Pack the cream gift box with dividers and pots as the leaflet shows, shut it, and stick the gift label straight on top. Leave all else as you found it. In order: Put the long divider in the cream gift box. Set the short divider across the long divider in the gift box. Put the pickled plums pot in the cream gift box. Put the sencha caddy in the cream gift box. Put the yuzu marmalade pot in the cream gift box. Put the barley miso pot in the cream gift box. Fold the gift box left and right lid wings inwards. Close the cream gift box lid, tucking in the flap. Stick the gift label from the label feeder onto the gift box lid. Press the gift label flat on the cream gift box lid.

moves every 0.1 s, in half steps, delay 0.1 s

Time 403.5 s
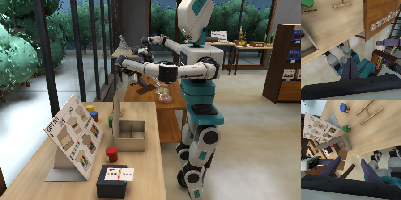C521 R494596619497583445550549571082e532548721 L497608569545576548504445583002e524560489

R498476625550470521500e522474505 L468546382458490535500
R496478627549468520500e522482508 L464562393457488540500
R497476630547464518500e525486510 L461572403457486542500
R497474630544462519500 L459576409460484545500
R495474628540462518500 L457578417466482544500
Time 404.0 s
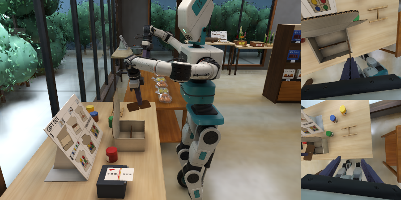C521 R493589654490598483515519597082e540545725 L486626539507598516505484599002e537556477

R495474623534466515500 L460576426472484540500
R495480597524476512500 L469564446481490529500e520514485
R495486566515484507500 L480548468489494517500e508510494
R496494536509492502500 L491526485495496509500e505506497
R498498512
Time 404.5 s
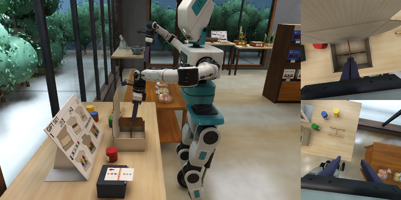C521 R492585676483598498493501600082e548550730 L479641527483598500498500600002e542560473

hold
hold
L498514499
L498526499
L500532500
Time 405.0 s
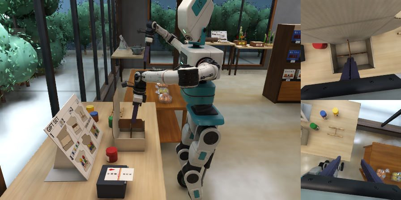C521 R492584677483599499494500600082e548550730 L479643526483598500498500600002e542560473

L500532500
L500528500
L500526500
L500526500
L500526500
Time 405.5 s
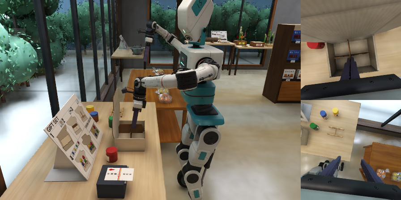C521 R492584677483599499494500600082e548550729 L479652526483598500498500600002e540564474

L500524503
L499524507
L499522507
L500522503
L500524500
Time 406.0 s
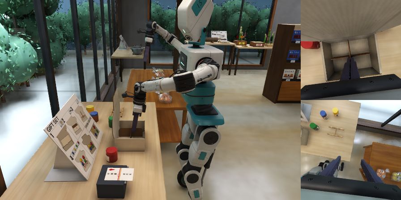C521 R492584677483599499494500600082e548550729 L479659528483598500497500600002e539567475

L500526500
L502524501
L500518500500500500520e493500505
L500510500
L500504500
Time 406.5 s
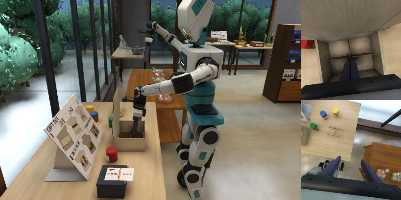C521 R492584676483599499494500600082e548549730 L479664528482598500498500600002e537568476

hold
hold
hold
hold
hold
L500476500
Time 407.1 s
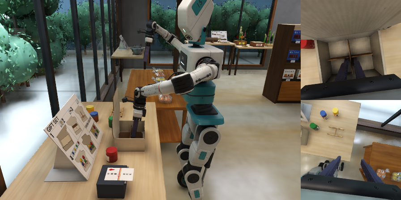C521 R492584677483599499494500600082e548549730 L479664528483598500498500600022e537568476

L503452500
L513438497
L522434492500500497540
L516440469499504492540
L500450443500512487540
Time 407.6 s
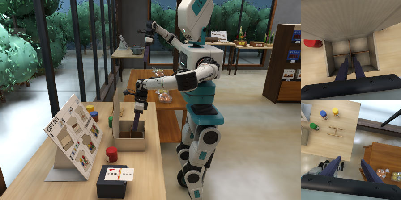C521 R492584677483599499494500600082e548549730 L482650526484599500498500600022e543563472

L484462419505520488540
L470472405508530491540e526494488
L455484401508538499540e522502489
L446496406511542512522e518508491
L443512412511544522500
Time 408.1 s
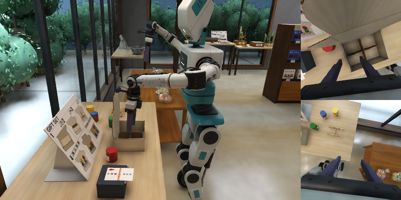C521 R492584677483599499494500600082e548549730 L475642502490599510524493597084e551563468

L445524419509544530500
L451532428507538532500
L456532440504532532500
L466532456502522525500
L476528472502514517500
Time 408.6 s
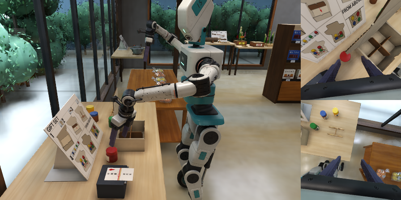C521 R492584676483599499494500600082e548549730 L461649482471593525558497581084e554570467

L485516487500508510500
hold
hold
hold
L495516506
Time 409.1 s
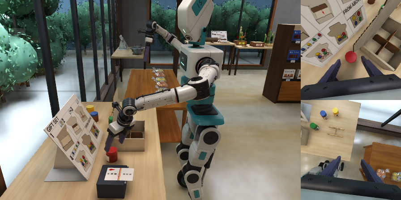C521 R492584677483599499494500600082e548549730 L459651480467591526562500578084e553571467

L488532511
L486540514
L484542516
L485538511
L488530511500500500465
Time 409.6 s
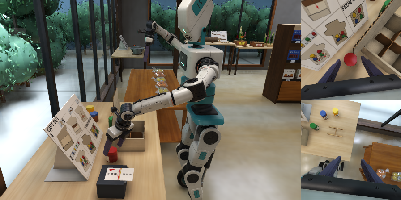C521 R492584677483599499494500600082e548549730 L455661483467591526562500578084e548575470

L495516506
hold
hold
L500500500
hold
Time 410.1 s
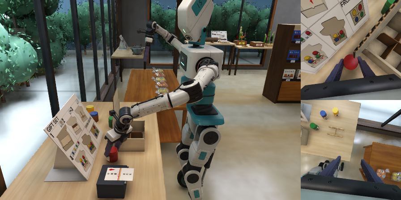C521 R492584677483599499494500600082e548549730 L454664484467591526562500578057e547576471

L500496500
L504474498500498500500e511484493
L513448497500492500500e526470485
L541432498500478500500e564462470
L571428502500464500500
L584430520502454501500
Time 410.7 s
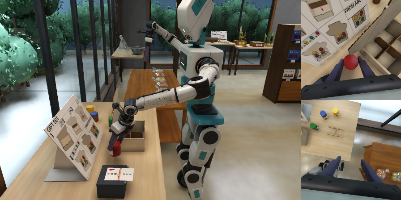C521 R492584676483599499494500600082e548549730 L463650483463591519548501588057e560569465

L578434544503450500500
L555438572501452498500
L527442593501454498500
L500450607501462498500
L484460614501472498500
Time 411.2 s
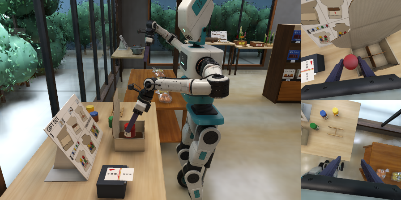C521 R492584677483599499494500600082e548549730 L476635501458591503509501600057e571567462

L471474616501482498500e391472534
L464486618502490501500e391472544
L464508610e398484551
L469528597502502501500e414502551
L479536569e441508540
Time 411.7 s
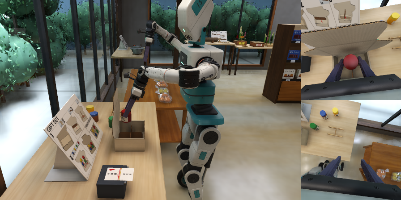C521 R492584677483599499494500600082e548549730 L466633534458591498497501600057e538561475

L490538541
L494522516
L499506504
hold
hold
L498516499
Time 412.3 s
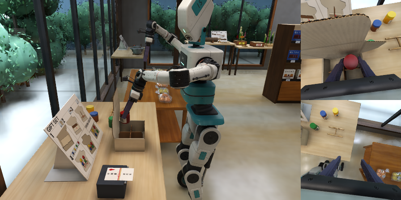C521 R492584676483599499494500600082e548549730 L465639540457590499497500600057e534563479

L497536500
L497552500
L500562500
L500562500
L500556500e492518506
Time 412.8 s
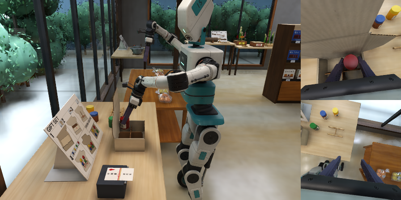C521 R492584677483599499494500600082e548549730 L464652540458591499498500600057e532570480

Re503494500 L501544498e492514506
L500530500
L502524501
L503522500500500500510
L500512500
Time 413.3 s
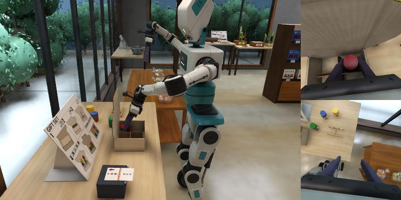C521 R492584676483599499494500600082e548549730 L464663540458591499497500600057e530574482

hold
hold
hold
hold
hold
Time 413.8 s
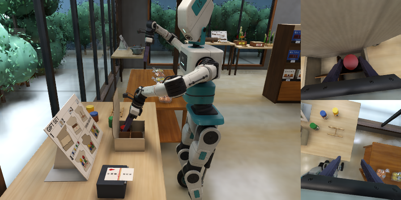C521 R492584677483599499494500600082e548549730 L464663540457590499498500600067e530574482

hold
L510478500
L520452501
L522430502501498498500
Re502500501 L519422508500494497510e508460494
L517426527502480494500e483462514
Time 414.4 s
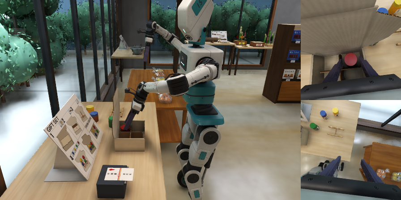C521 R492584676483599499494500600082e548549730 L468652540458591499496499600067e533568479

L513438550506464489517e457470540
L505456566507454485500e436480564
L497470573507448485500e430484582
L489482569507446485500e436488587
L483488564507444488500
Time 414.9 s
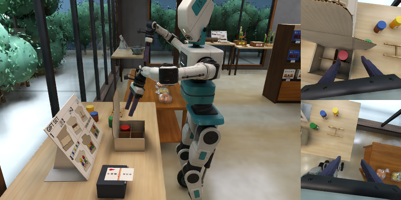C521 R492584677483599499494500600082e548549730 L470638556470595490458496591084e517562497

L478494557506444489500
L472500552505446491500
L465504546505446494500
L460508539504444495500
L456514531504444495500
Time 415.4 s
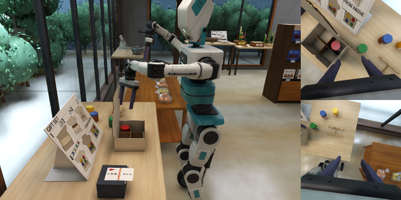C521 R492584677483599499494500600082e548549730 L462638571487598483416499555084e507565520

L451516524504444498500
L447522513504444501500e489516564
L444528505504446501500e495518566
L446534497506450502500e496522561
L455538491506456502500e499526554
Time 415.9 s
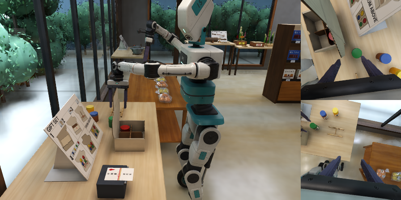C521 R492584677483599499494500600082e548549730 L450643575499599483400501509084e505569536

L468534489503466503500
L478526489502478504500
L486514491500490503500
hold
hold
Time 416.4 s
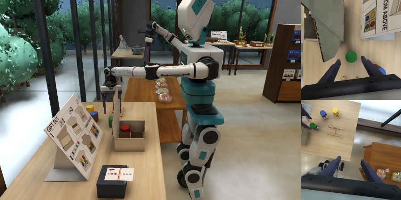C521 R492584676483599499494500600082e548548730 L442651573504599487402501480084e506575548

hold
hold
hold
L498516499
L498534496
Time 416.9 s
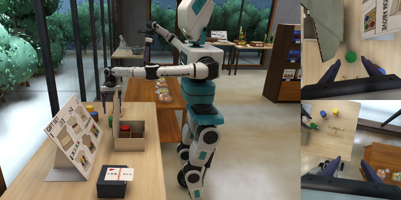C521 R492584677483599499494500600082e548548730 L442651573503599486402500480084e506576548

L501544493
L499546492
L499542494
L500534497500500500465
L498518496
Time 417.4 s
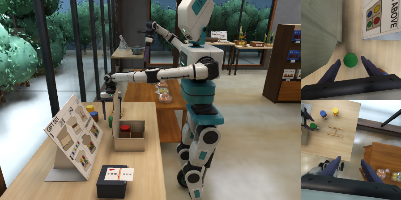C521 R492584677483599499494500600082e548548730 L442663572503599486402501480084e507582551

hold
L500500500
hold
hold
L502496501
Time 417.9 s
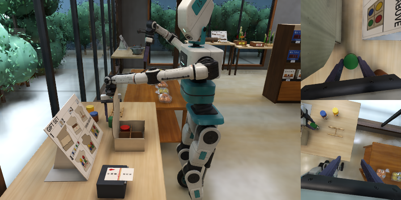C521 R492584677483599499494500600082e548548730 L442664571503599486402500480057e507582551

L503476503500502500500
L506450508500508500500
L524428528502524501500
L543418546500540500500e492448444
L553416549498550499500e496444461
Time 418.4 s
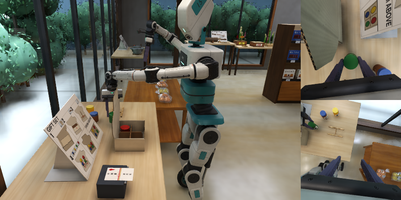C521 R492584676483599499494500600082e548549730 L446652576500599486400499494057e505574539

L559420541500554497500e499452463
L560424516500556497500e505458447
L557434488500558497500e508460437
L553446461501558496500e518464416
L549460437500558497500
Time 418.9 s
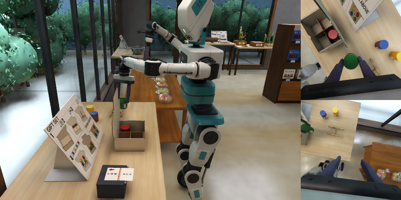C521 R492585677483599499494500600082e548549730 L461632580492599487411499546057e507562522

L547478422500558497500
L545492415500556497500
L544504409500556497500
L547518406500558497500
L547534409498552499500
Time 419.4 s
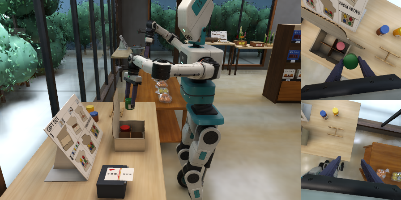C521 R492584677483599499494500600082e548549730 L474628557487599493449499586057e521562492

L544544419498544499500e567518426
L533544442498534499500e551514448
L521536465498522499500
L510522485498510499500
hold
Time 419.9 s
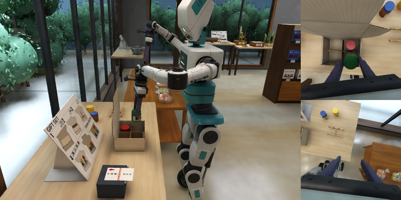C521 R492584676483599499494500600082e548548730 L483639540486599497480500598057e533567479

hold
L500498500
L501502498
L500526497
L500554500
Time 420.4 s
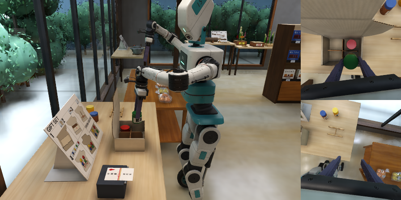C521 R492584677483599499494500600082e548548730 L483640540486599497480500598057e533568479

L500572500
L498576499
L501564498
L501546498
L500536500e497512503
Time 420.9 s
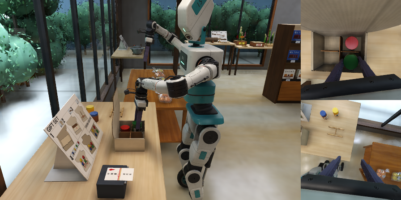C521 R492584676483599499494500600082e548548730 L483658540486599497480500598057e532576480

L500528500500500500510e496504502
L500514500500500500509
hold
hold
hold
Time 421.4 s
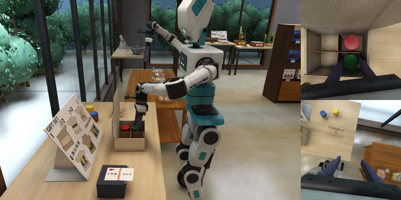C521 R492584676483599499494500600082e548549729 L483663540486599497480500598067e532577481

hold
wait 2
L504478501
L507452501
L506428502
L507414498500500497500
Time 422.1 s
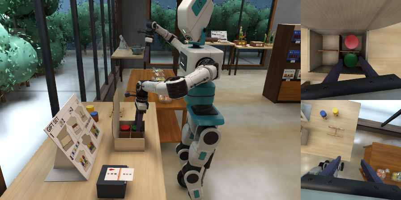C521 R492584677483599499494500600082e548549729 L484656540486599497480500598066e533573479

L514410486493502489500
L523410475488504480500e495454503
Re500498500 L528412463486508476500e492452506
L530414455485510474500
L531416453487510479500
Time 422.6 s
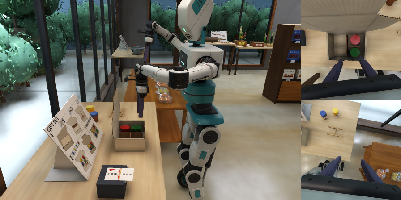C521 R492585677483599499494500600082e548549730 L490631533500599489485511598066e533561479

L527412455491510485500
L524412458498508493500e528464485
L522412461502506501500e545454477
L521414463507506511500e558466470
L518414466510504519500e569484464
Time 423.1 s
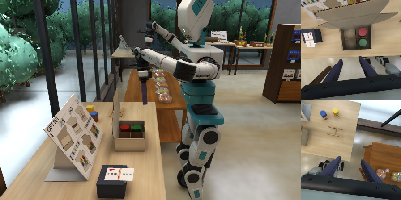C521 R492585677483599499494500600082e548549730 L497607522505599486494514599066e544552474

L518418466514502524500e575496463
L518422466515502523500
L518438468512500517500
L515460476508500512500
L507480488502500507500
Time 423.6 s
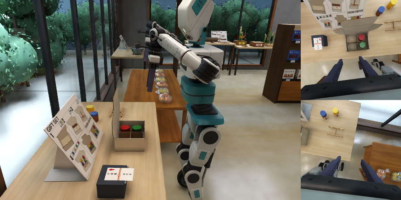C521 R492584676483599499494500600082e548549730 L502586513484599498494501600066e562553466

L501494496
hold
hold
hold
B495500501
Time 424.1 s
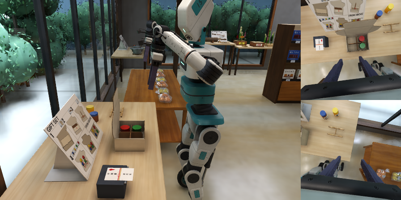C521 R492584677483599499494500600082e548549730 L502585512482598499494500600066e562553466

B485500502
B475500504
B466500506
B457500507
B449500508
